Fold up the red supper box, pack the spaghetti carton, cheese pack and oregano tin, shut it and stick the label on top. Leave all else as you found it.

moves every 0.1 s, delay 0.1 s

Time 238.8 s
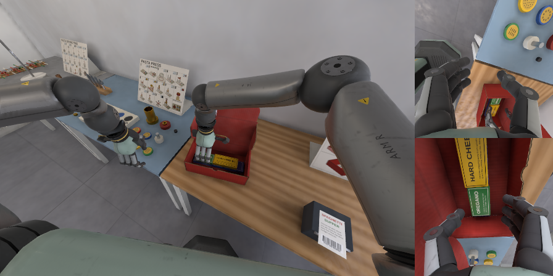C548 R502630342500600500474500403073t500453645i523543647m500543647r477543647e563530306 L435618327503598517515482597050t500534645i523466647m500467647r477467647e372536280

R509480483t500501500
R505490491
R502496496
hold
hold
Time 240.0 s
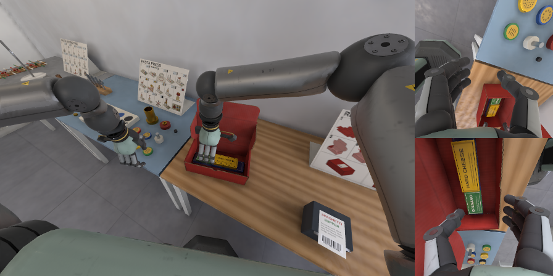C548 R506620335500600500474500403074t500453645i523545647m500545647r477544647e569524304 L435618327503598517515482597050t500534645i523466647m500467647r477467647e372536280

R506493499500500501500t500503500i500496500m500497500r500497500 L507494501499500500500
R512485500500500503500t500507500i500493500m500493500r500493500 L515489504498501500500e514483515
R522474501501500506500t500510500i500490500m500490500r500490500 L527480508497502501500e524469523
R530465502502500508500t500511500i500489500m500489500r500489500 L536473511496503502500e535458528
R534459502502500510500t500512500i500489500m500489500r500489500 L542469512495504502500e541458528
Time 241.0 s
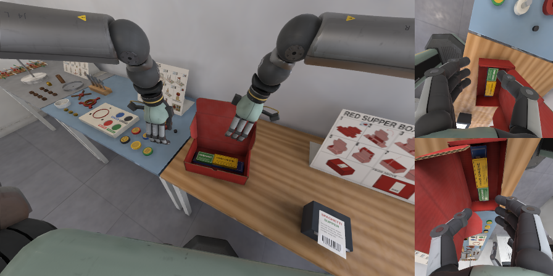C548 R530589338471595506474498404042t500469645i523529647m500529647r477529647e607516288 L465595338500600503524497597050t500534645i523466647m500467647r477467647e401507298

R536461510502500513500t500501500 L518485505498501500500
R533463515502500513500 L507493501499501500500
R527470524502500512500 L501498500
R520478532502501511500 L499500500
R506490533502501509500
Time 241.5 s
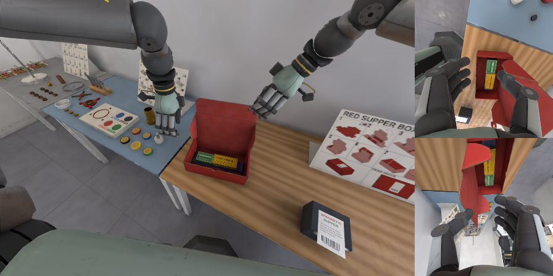C548 R547570349448585509475495403040t500471645i523528647m500528647r477528647e622517275 L472590340500600500526500597050t500534645i523466647m500467647r477467647e411500300

R493498530501500506500
R489501518
R491501507
R495500500
R498499498
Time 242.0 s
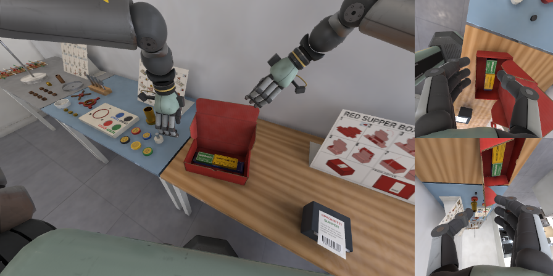C548 R545569359442581510475494403040t500471645i523528647m500528647r477528647e618519281 L472590340500600500526500597050t500534645i523466647m500467647r477467647e412500299

hold
hold
hold
hold
hold
R499499499
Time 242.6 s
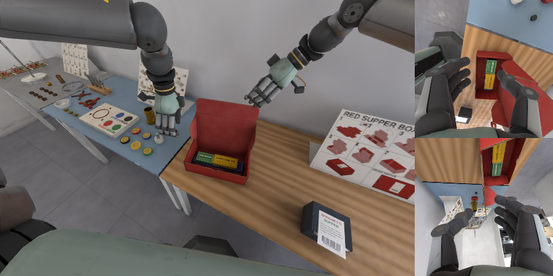C548 R545569359442581510475494403040t500471645i523528647m500528647r477528647e617519281 L472590340500600500526500597050t500534645i523466647m500467647r477467647e412500299

R499499499
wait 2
R499501500500500501500t500503500i500497500m500496500r500496500
R496504501499500501500t500505500i500495500m500495500r500495500
R492510502498500501500i500495500m500495500r500495500
R487516503497500500500t500505500i500495500m500495500r500495500
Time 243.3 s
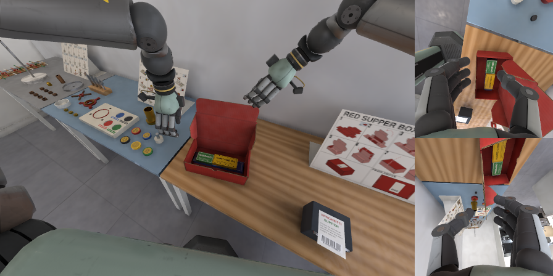C548 R544570360441580510475493403035t500473645i523526647m500525647r477525647e617520282 L472590340500600500526500597050t500534645i523466647m500467647r477467647e411500299

R483521502t500505500i500495500m500495500r500495500
R482524501t500505500i500495500m500495500r500495500e493510510
R485520500t500505500i500495500m500495500r500495500
R489514500t500505500i500495500m500495500r500495500
R493506500t500504500i500495500m500495500r500495500
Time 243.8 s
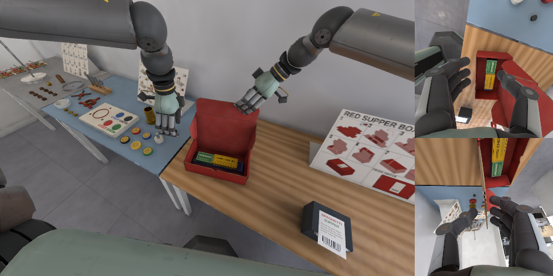C548 R536581362442581507475491404021t500480645i523518647m500518647r477518647e614524287 L472590340500600500526500597050t500534645i523466647m500467647r477467647e412500299

R498502499t500504500i500495500m500495500r500495500
Rt500504500i500495500m500495500r500495500
Rt500504500i500495500m500494500r500495500
Rt500504500i500495500m500494500r500494500
Rt500504500i500495500m500494500r500494500
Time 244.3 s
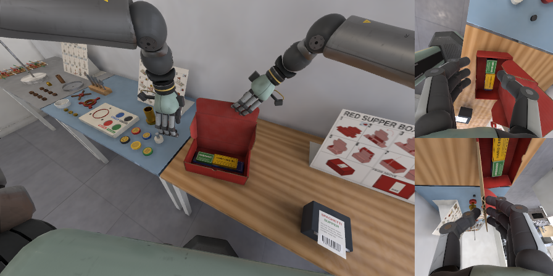C548 R534583362441581508475491404008t500485645i523511647m500511647r477511647e613525288 L472590340500600500526500597050t500534645i523466647m500467647r477467647e412500299

R499500496503500500500t500504500i500495500m500495499r500494499
R498500493507500499500t500504500i500496500
R497500489512500497500t500505498i500498499m500497499
R496500486516500496500t500515492i500493496m500492496r500492496
R496501484518500495500t500524486i500487493m500487494r500488494
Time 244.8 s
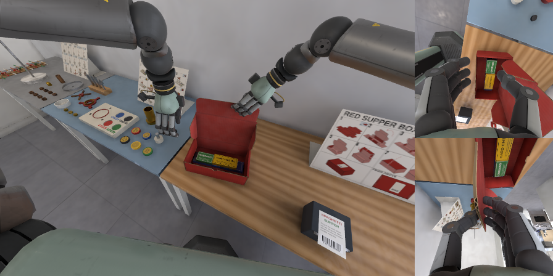C548 R534583360443581516475501403000t500488645i523507647m500506647r477506647e618526284 L472590340500600500526500597050t500534645i523466647m500467647r477467647e412500299

R496501484518500495500t500525485i500485493m500485493r500487494
R496501485518500495500t500525485i500485492
R496502485518499495500
R497504485519499496500i500484492r500490495e510503488
R497505486519500496500
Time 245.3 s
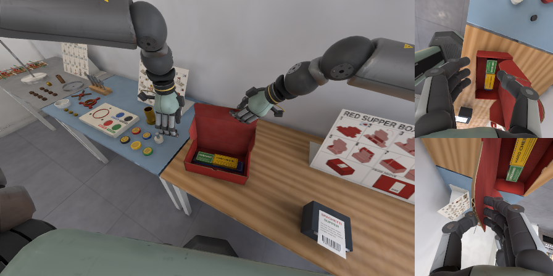C548 R532584353451576543477536410000t500490644i523507646m500505646r477503646e627528276 L472590340500600500526500597050t500534645i523466647m500467647r477467647e412500299

R497506485519500495500
R497507486518500495500
R497509488518500495500
R498510489519499495500r500492497
R498511490519499494500
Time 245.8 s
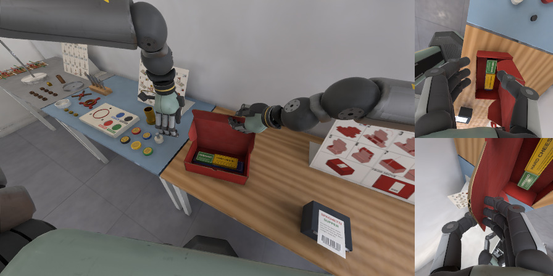C548 R530586346457560567480566428000t500489644i523508646m500504646r477502645e631532272 L472590340500600500526500597050t500534645i523466647m500467647r477467647e412500300

R498512492518500494500
R498512494517499495500e507530498
R498513494517499495500e510540493
R499512496515500496500e510546491 L502499501
R500510498513500496500e506547492 L505499502499500500500e503499502
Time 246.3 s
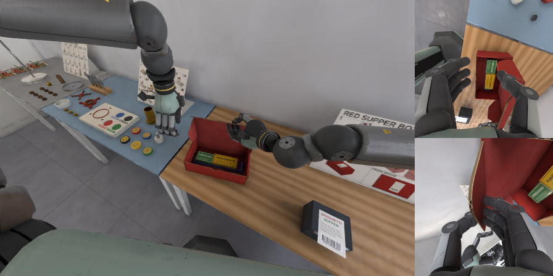C548 R528590342460538583488588454000t500489644i523506646m500504646r477502646e635545271 L472590341500600500526500597050t500534645i523466647m500467647r477467647e412500300

R500510499512500496500e500546496 L507500503
R500510501512500496500e494548501 L512500505498500501500
R501511502513500496500e489548504 L518499509497500501500
R502512502514500496500 L523499511496500501500
R502513504516501496500t500526484i500487494m500488494r500491495 L528499514495500501500
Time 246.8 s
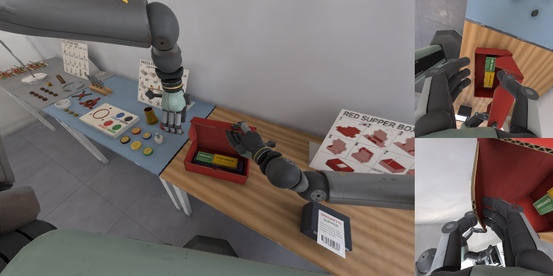C548 R528594341461521590494597475000t500489644i523505646m500504646r477503646e635569269 L478590344499600497526503597050t500534645i523466647m500467647r477467647e419500303

R502514504518501495500 L533499516494500502500
R502515503519501495500 L536499517494499502500e560500509
R503514504520501495500r500488494 L537498517494499502500e562500503
R502514504520501495500 L534500515495500501500e559507504
R502513505519501495500 L530504513496500501500
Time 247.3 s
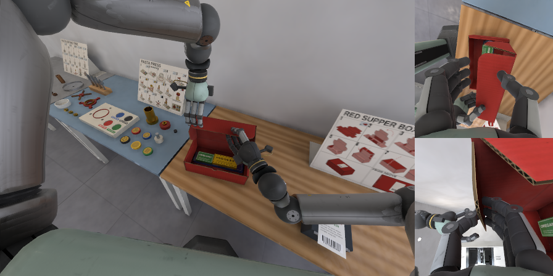C548 R529599343462494592502600507000t500490644i523504646m500504646r477505647e628587268 L496589352496599485524516596050t500534645i523466647m500467647r477467647e448500308

R502513507518501495500e489523495 L523509510497500500500
R502513507518501495500e489522495 L519513507
R502511505514500496500e490516497 L511516503500500500500
R501508503510500497500i500490495r500486493e493512497 L505518500
R501505502 L501518497
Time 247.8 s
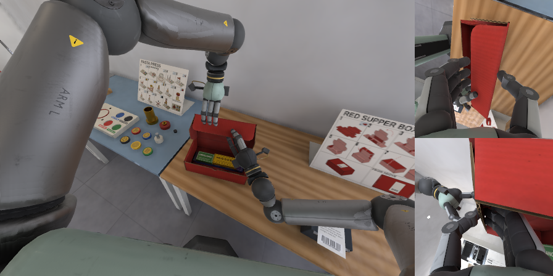C548 R530604346461468587510592538000t500490644i523503645m500504646r477505647e622597267 L508594358495598480524521595051t500535645i523466647m500467647r477467647e466508310

R500503501502500500500 L499516496
R500502500501500500500 L498512496
L498508496
Lt500496499
hold
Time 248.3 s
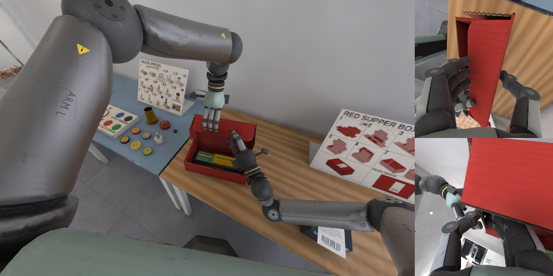C548 R530605346461465585511590542000t500490644i523503645m500504646r477506647e621599266 L509602357495598480524520595053t500537645i523466647m500467647r477467647e464511313

L499501498t500495499
hold
Rt500522488i500492496m500489495r500487494 Lt500494500
Rt500510496i500497499m500495498r500494498
R500502500t500499500i500501500m500501500r500500501 L500501498
R500502499r500501500 L500501500t500494500
Ri500501500m500501500 L501501501499501500500
R499500499t500501499i500502500m500501500r500501499 L501501501
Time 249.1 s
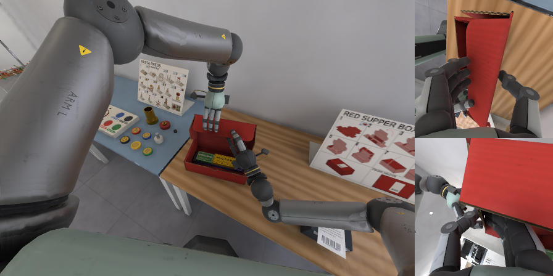C548 R530606346461465585511590542001t500487645i523504645m500505646r477506648e621599266 L509602358495598480524520595050t500535645i523466647m500467647r477467647e465512313

R499501498t500500499i500503500m500503500r500503500 L500501499
R498504490t500496499i500508500m500508500r500508500e499507493 L499501498t500498499
R496508480t500491499i500513501m500513500r500512500e500514484 L499501497
R497509469500500501500t500486499i500515501m500514500r500513500e502515478 L498501497m500501500
R501507462499499502500t500490500m500511500r500510500e506513471 L498501496t500500499
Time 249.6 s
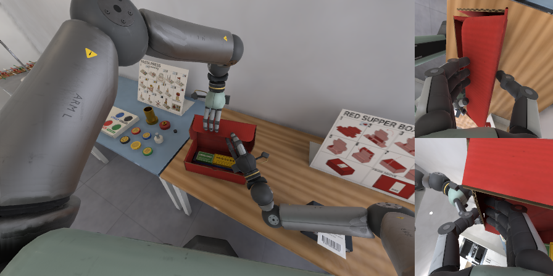C548 R529608341461465585511590542013t500482644i523511646m500512646r477513647e621602262 L509603358495598479525521594048t500532645i523466647m500466647r477466647e466512313

R509502458497498504500t500496501e514504467 L498502496501500500500t500501500i500501499r500501499
R517496457496497507500t500501501i500503500e521496461 L498503495i500502499
R523493462494496509500e525487461 L497505492501500500500t500501501m500502500
R526492468492496510500t500502500 L496508488502500499500
R528492476490496511500 L495510486504500499500t500501501
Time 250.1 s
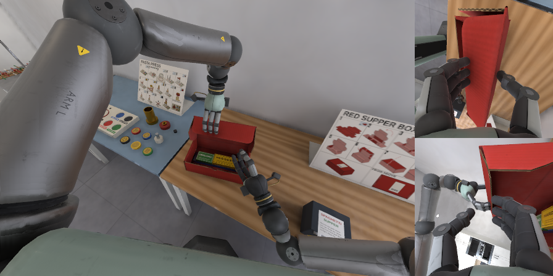C548 R536608320461468586500594535031t500474645i523523646m500523646r477523647e630603243 L509604355494598480525520595049t500533644i523466646m500466647r477466646e463512314

R528493483489496512500 L494511485506500499500r500501500
R528493486488496512500 L494511484509500498500
R529493488487495512500 L494511485511500497500r500502501
R529494489487496512500 L494510486512500496500i500502501
R530496491487497513500 L495511486513500496500
